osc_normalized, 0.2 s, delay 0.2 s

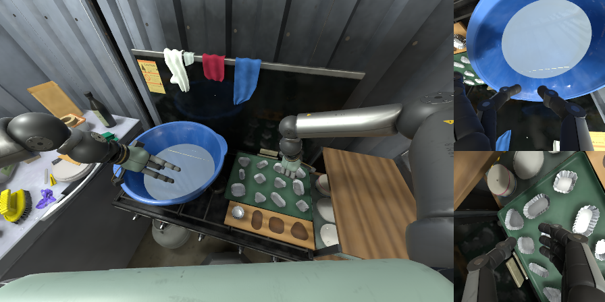R 517 -337 855, 10 -39 -92, -70 63 -34, 38, tips 0 -31 145, 23 24 147, 0 24 146, -23 24 147. L 475 253 1006, 42 -28 -87, 57 82 1, 27, tips 0 23 145, 23 -102 129, 0 -21 146, -23 -103 129. Base. Head -2 50. Camera 132 -2 1478, 64 -2 -77, -3 -100 0

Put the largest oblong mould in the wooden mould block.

[-0.020, -0.039, -0.075, 0.056, -0.062, -0.323, 0.48, 0.000, 0.013, -0.001, 0.000, 0.000, 0.002, 0.000, 0.004, -0.001, 0.000, 0.005, 0.002, 0.000, 0.000, 0.000, 0.000, 0.000, 0.000, 0.57, 0.000, 0.000, 0.000, 0.000, 0.000, 0.000, 0.000, 0.000, 0.000, 0.000, 0.000, 0.000, 0.000, 0.000, 0.000, 0.000, 0.000]
